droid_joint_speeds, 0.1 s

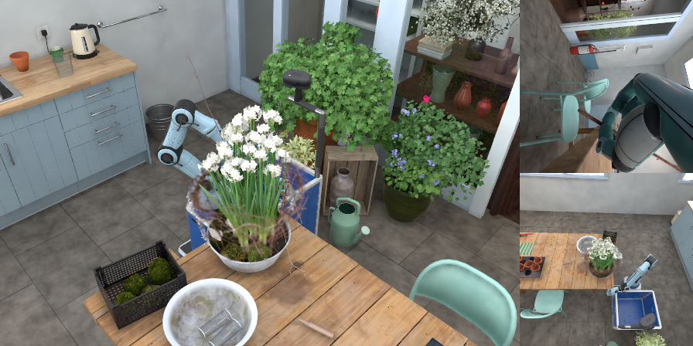R joints -131 -51 64 126 47 -39 -82, 73 402 811, 32 74 -59, -77 57 29, 0, tips 21 47 128, 22 63 130, 8 54 74, -13 52 66, -27 50 60. Camera 1387 1599 2360, -54 -58 -61, -73 69 0

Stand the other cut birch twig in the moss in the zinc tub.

[0.10, 0.20, -0.81, 0.43, 0.62, 0.53, -0.75, 1.00, 0.000, 0.000, 0.000, 0.000, 0.000, 0.000, 0.000, 0.000, 0.000, 0.000, 0.000, 0.000, 0.000, 0.000, 0.000]
